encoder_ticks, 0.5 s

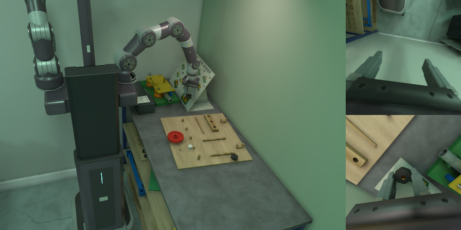R joints 82 44 22 88 -1 27 -42, 117 -607 122, -1 0 -100, 64 77 0, 37. L joints 4 7 7 114 0 53 -4, 386 207 367, 0 0 -100, 0 100 0, 94. Torso joints 900. Base. Camera -1322 80 1082, 76 -31 -58, -32 -94 8
2982,2546,2294,3049,2041,2351,1573,37,2089,2127,2125,3341,2048,2647,2007,94,900,0,0,2048

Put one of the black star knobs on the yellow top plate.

2835,2527,2286,3050,2049,2379,1454,0,2089,2128,2125,3341,2048,2647,2007,94,900,0,0,2048
